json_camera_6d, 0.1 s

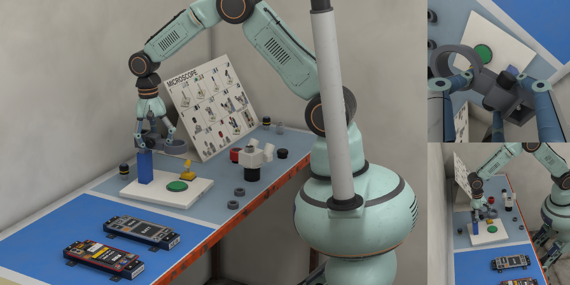R -179 4 2098, 8 94 33, -91 -7 42, 51, tips 0 -49 146, 22 13 145, -24 11 145. Base. Camera 1683, -1 -93 -37
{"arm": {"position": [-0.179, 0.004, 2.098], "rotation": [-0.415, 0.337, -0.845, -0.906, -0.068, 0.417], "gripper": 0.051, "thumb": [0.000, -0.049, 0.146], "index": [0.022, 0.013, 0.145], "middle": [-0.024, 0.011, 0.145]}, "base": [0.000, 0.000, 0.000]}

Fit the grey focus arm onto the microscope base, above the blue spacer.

{"arm": {"position": [-0.179, 0.009, 2.100], "rotation": [-0.413, 0.337, -0.846, -0.907, -0.066, 0.417], "gripper": 0.036, "thumb": [0.000, -0.019, 0.139], "index": [-0.007, -0.007, 0.126], "middle": [0.006, -0.004, 0.128]}, "base": [0.000, 0.000, 0.000]}
